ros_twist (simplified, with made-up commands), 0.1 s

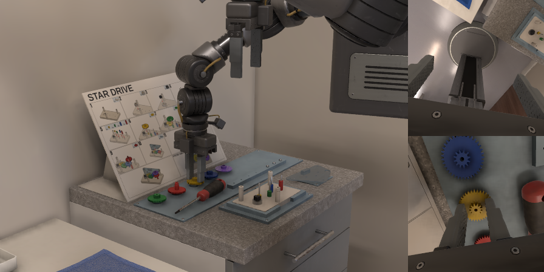R 557 -289 26, 0 0 -100, -96 29 0, 26. L 315 38 394, 0 0 -100, 0 -100 0, 110. Camera -27 1119 593, 35 -89 -29, -93 -37 0

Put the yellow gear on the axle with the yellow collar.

right_twist: {linear: {x: 0.000, y: 0.000, z: 0.000}, angular: {x: 0.00, y: 0.00, z: 0.00}}
right_gripper: {position: 0.000}
left_twist: {linear: {x: 0.000, y: 0.000, z: 0.000}, angular: {x: 0.00, y: 0.00, z: 0.00}}
left_gripper: {position: 0.110}
